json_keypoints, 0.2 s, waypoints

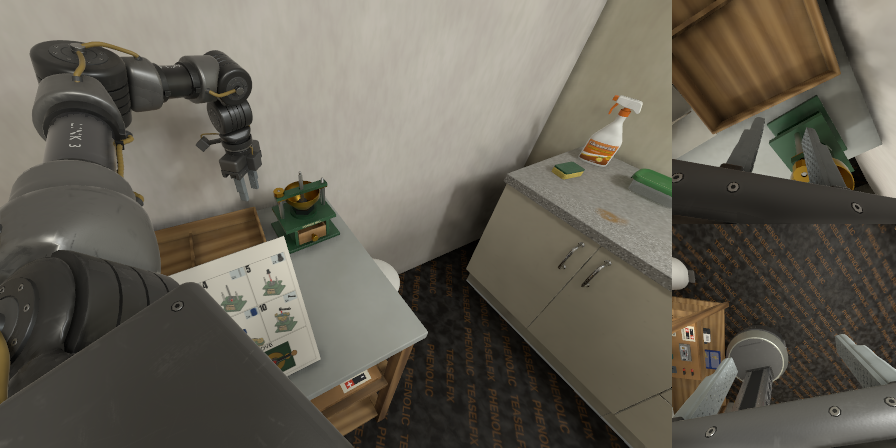R 516 -366 1165, 0 0 -100, 0 -100 0, 110. L 433 652 1025, 0 0 -100, 91 42 0, 43. Base. Head 42 44. Camera 111 55 1519, 53 48 -69, 67 -74 0
{"right": {"points": [516.3, -366.3, 1285.1, 516.2, -301.2, 1165.1, 516.2, -431.2, 1165.1]}, "left": {"points": [433.3, 652.5, 1144.9, 462.1, 665.1, 1024.9, 404.7, 638.8, 1025.0]}, "base": [0.0, 0.0, 0.000], "head": [0.733, 0.768]}

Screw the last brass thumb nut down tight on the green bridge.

{"right": {"points": [516.6, -365.9, 1285.1, 516.6, -300.9, 1165.1, 516.5, -430.9, 1165.1]}, "left": {"points": [432.7, 651.9, 1144.7, 462.0, 665.2, 1024.9, 404.5, 639.1, 1024.6]}, "base": [0.0, 0.0, 0.039]}
